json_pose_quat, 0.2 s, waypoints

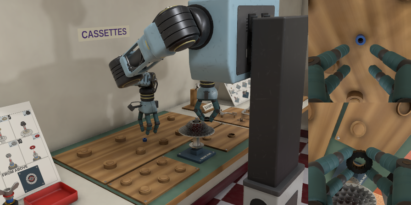R 264 -180 112, 0 0 -100, -88 -48 0, 19, tips 19 -18 130, 19 17 130, -19 17 130, -19 -17 130. L 477 -47 52, 0 0 -100, 94 -34 0, 29, tips 19 23 131, 19 -23 131, -19 -23 131, -19 23 131. Base. Camera -427 887 530, 66 -71 -27, -74 -67 -4
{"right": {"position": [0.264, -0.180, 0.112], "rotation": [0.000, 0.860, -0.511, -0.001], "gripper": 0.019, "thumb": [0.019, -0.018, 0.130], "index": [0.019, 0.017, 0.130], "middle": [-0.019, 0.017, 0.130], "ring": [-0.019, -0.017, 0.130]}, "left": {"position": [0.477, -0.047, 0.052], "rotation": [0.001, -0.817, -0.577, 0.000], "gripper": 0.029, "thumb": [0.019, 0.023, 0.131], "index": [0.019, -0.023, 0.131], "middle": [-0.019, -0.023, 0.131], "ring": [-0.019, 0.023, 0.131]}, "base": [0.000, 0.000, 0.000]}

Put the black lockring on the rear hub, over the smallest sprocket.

{"right": {"position": [0.274, -0.153, 0.135], "rotation": [-0.001, 0.908, -0.418, -0.002], "gripper": 0.004, "thumb": [0.019, -0.012, 0.128], "index": [0.019, 0.007, 0.126], "middle": [-0.019, 0.006, 0.127], "ring": [-0.019, -0.006, 0.126]}, "left": {"rotation": [-0.001, -0.820, -0.573, 0.000], "index": [0.019, -0.022, 0.131], "ring": [-0.019, 0.022, 0.131]}, "base": [0.000, 0.000, 0.001]}
